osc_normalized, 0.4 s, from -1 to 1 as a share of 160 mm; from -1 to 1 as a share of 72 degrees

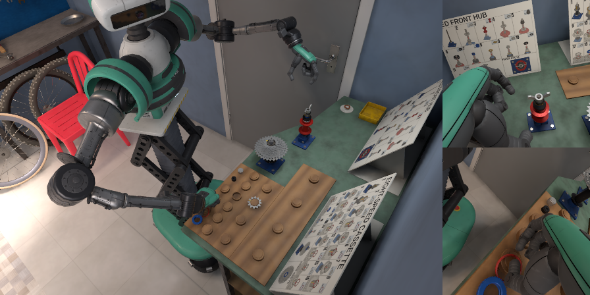R 251 -280 21, 0 1 -100, 14 99 1, 6, tips 17 32 106, 18 62 108, 6 43 74, -10 40 66, -22 39 60. L 525 214 271, -8 -42 -90, -98 19 -1, 40, tips 15 -9 117, 15 -85 118, 6 -43 75, -9 -40 66, -21 -39 60. Base. Camera 567 -792 995, -26 62 -74, 95 28 -10

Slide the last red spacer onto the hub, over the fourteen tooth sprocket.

[0.000, 0.000, 0.000, 0.000, 0.000, 0.000, 1.00, 0.000, 0.010, 0.001, 0.009, -0.029, 0.001, 0.000, 0.000, 0.000, 0.000, 0.000, 0.000, 0.000, 0.000, 0.000, 0.000, 0.000, 0.000, 0.000, 0.000, 0.000, 0.16, 0.000, 0.000, 0.000, 0.000, 0.000, 0.000, 0.000, 0.000, 0.000, 0.000, 0.000, 0.000, 0.000, 0.000, 0.000, 0.000, 0.000, 0.000]
